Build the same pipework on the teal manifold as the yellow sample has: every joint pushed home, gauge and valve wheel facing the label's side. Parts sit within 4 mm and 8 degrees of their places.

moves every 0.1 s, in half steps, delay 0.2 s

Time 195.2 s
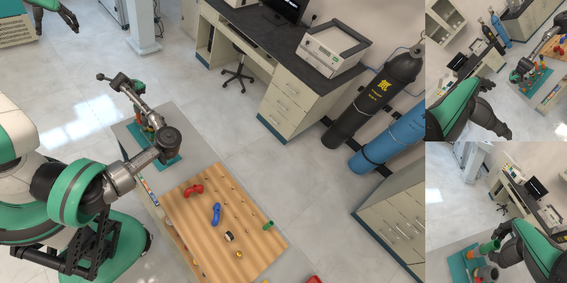C555 R437722455501600502527498596024t514527624i524567625m506566625r490543556l478542551e486680366 L382638447500600500408500462096t515512623i521394624m504394625r487393622l472396602e323659414

R514430490500502500500t501498500i500502500m500502500r500499505e508466494
R539430475500504500500t500498500m500502500r500499505l500500503e525466475
R567442460500506500500i500502500r500500504e543476453
R588464447500508500500l501500502
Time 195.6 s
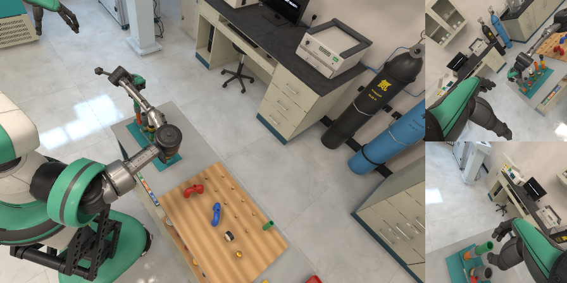C555 R438710454501600502528497596034t515522624i524571625m506571625r490540562l478539556e488675364 L382638447500600500408500462096t515512623i521394624m504394625r487393622l472396602e323659414

R598488439498510500500r500500502
R600510435498512500500r500500501l501500502
R598514437498512500500
R596516437498512500500l500500501
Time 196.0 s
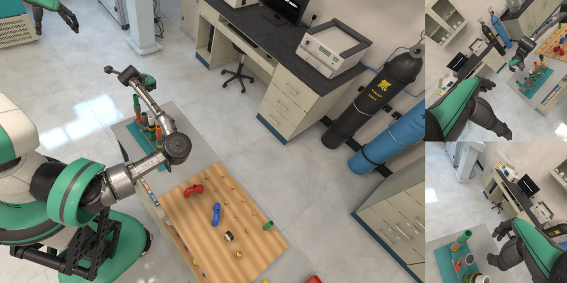C555 R456704443502600502533498594037t515521624i524573625m506573625r490540566l479539558e500675350 L382638447500600500408500462096t515512623i521394624m504394625r487393622l472396602e323659414

R596516437498512500500
R596520435498512500500
R594520433498514500500
R594522433500514500500
